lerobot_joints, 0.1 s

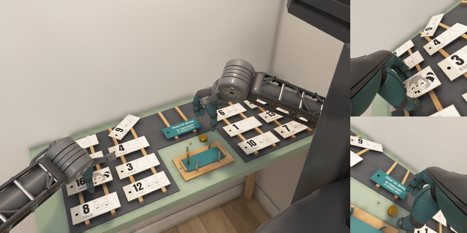R joints 53 26 -54 101 31 -85 47, 593 -66 905, 1 2 -100, 99 13 1, 61, tips 15 8 124, 24 84 125, 6 85 125, -10 40 66. L joints 61 69 -75 118 40 -64 65, 535 298 854, 3 0 -100, -99 -12 -3, 48, tips 15 -15 125, 24 -78 126, 7 -79 126, -10 -40 63. Torso joints 364. Base. Camera -22 193 1469, 75 -20 -63, -31 -95 -6
{"right_j1.pos": 52.7, "right_j2.pos": 26.1, "right_j3.pos": -53.7, "right_j4.pos": 101.1, "right_j5.pos": 30.9, "right_j6.pos": -85.0, "right_j7.pos": 47.1, "right_grip.pos": 64, "right_thumb_x.pos": 14.7, "right_thumb_y.pos": 8.5, "right_thumb_z.pos": 124.4, "right_index_x.pos": 23.9, "right_index_y.pos": 84.4, "right_index_z.pos": 124.9, "right_middle_x.pos": 6.4, "right_middle_y.pos": 84.8, "right_middle_z.pos": 125.0, "right_ring_x.pos": -9.9, "right_ring_y.pos": 40.0, "right_ring_z.pos": 65.7, "left_j1.pos": 60.7, "left_j2.pos": 68.9, "left_j3.pos": -75.1, "left_j4.pos": 117.7, "left_j5.pos": 40.3, "left_j6.pos": -63.9, "left_j7.pos": 65.3, "left_grip.pos": 50, "left_thumb_x.pos": 15.0, "left_thumb_y.pos": -15.4, "left_thumb_z.pos": 124.8, "left_index_x.pos": 23.9, "left_index_y.pos": -78.1, "left_index_z.pos": 125.6, "left_middle_x.pos": 6.6, "left_middle_y.pos": -78.5, "left_middle_z.pos": 125.5, "left_ring_x.pos": -9.7, "left_ring_y.pos": -40.3, "left_ring_z.pos": 63.5, "t1.pos": 364.1, "forward.pos": 0.0, "left.pos": 0.0, "turn_left.pos": 0.0}

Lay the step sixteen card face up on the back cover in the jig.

{"right_j1.pos": 54.7, "right_j2.pos": 26.2, "right_j3.pos": -52.2, "right_j4.pos": 91.6, "right_j5.pos": 33.0, "right_j6.pos": -78.9, "right_j7.pos": 41.0, "right_grip.pos": 64, "right_thumb_x.pos": 14.8, "right_thumb_y.pos": 7.7, "right_thumb_z.pos": 124.4, "right_index_x.pos": 24.1, "right_index_y.pos": 84.7, "right_index_z.pos": 124.9, "right_middle_x.pos": 6.3, "right_middle_y.pos": 84.2, "right_middle_z.pos": 124.9, "right_ring_x.pos": -9.9, "right_ring_y.pos": 40.0, "right_ring_z.pos": 65.8, "left_j1.pos": 62.5, "left_j2.pos": 65.8, "left_j3.pos": -73.9, "left_j4.pos": 119.6, "left_j5.pos": 41.0, "left_j6.pos": -69.3, "left_j7.pos": 66.7, "left_grip.pos": 46, "left_thumb_x.pos": 15.0, "left_thumb_y.pos": -17.8, "left_thumb_z.pos": 124.7, "left_index_x.pos": 23.8, "left_index_y.pos": -77.0, "left_index_z.pos": 125.6, "left_middle_x.pos": 6.6, "left_middle_y.pos": -77.4, "left_middle_z.pos": 125.4, "left_ring_x.pos": -9.7, "left_ring_y.pos": -40.3, "left_ring_z.pos": 63.4, "t1.pos": 364.7, "forward.pos": 0.0, "left.pos": 0.1, "turn_left.pos": 0.0}
